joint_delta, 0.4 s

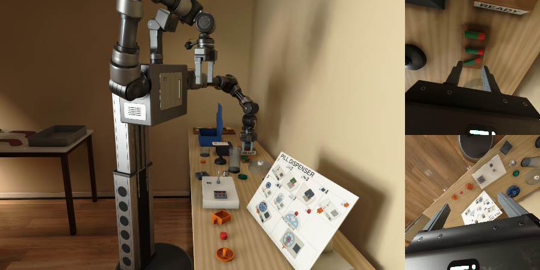R joints 161 19 -121 121 -50 55 -166, 361 -140 571, 0 0 -100, 0 100 0, 110. L joints 84 67 -122 93 -52 -5 46, 410 535 80, 0 0 -100, 93 37 0, 44. Torso joints 898. Base. Camera 756 -1108 630, -37 89 -26, 92 39 2

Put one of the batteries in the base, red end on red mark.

R500499500499500500500500 L474503501469524510508519 B500500500
